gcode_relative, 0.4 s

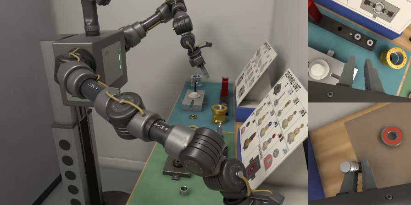R 730 -614 52, 53 -9 -84, -18 -98 0, 9. L 535 268 203, 46 10 -88, 21 -98 0, 19. Base. Camera 597 -1110 608, -23 90 -37, 97 23 -4

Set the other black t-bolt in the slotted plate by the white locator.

T1 G91 G1 X0.1 Y-0.3 Z9.6 A0.0 B0.0 C0.0 S0.0
